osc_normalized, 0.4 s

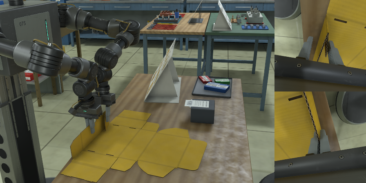R 433 -58 52, 3 5 -100, -100 -9 -4, 3. L 423 55 54, 5 -17 -98, 99 10 4, 36. Base. Camera 1185 -1060 726, -43 82 -37, 89 45 -3

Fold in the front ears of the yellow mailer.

[-0.001, -0.002, 0.000, 0.000, 0.000, 0.000, 0.99, 0.002, 0.000, 0.000, 0.000, 0.000, 0.000, 1.00, 0.000, 0.000, 0.000]
